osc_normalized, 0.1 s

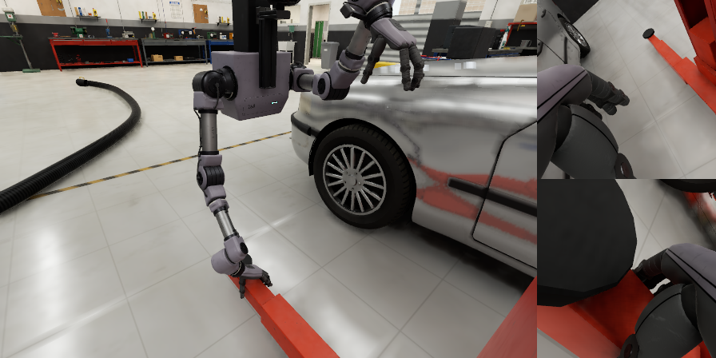R 373 -272 95, 25 0 -97, 0 100 0, 94, tips 15 -8 124, 25 101 126, 5 102 125, -16 102 122, -39 99 105. L 621 -42 905, 1 1 -100, -100 0 -1, 96, tips 15 12 123, 26 -105 124, 5 -106 125, -16 -106 122, -40 -102 103. Base. Camera 963 -682 995, -68 55 -48, 62 78 1

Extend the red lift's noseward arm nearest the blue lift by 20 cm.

[-0.028, 0.000, 0.003, 0.000, 0.000, 0.000, -0.77, 0.000, 0.023, -0.004, 0.005, -0.012, 0.002, 0.000, -0.012, 0.000, 0.001, -0.011, 0.000, 0.004, -0.024, 0.010, 0.000, 0.000, 0.000, 0.000, 0.000, 0.000, -1.00, 0.000, 0.000, 0.000, 0.000, 0.000, 0.000, 0.000, 0.000, 0.000, 0.000, 0.000, 0.000, 0.000, 0.000, 0.000, 0.000, 0.000, 0.000]
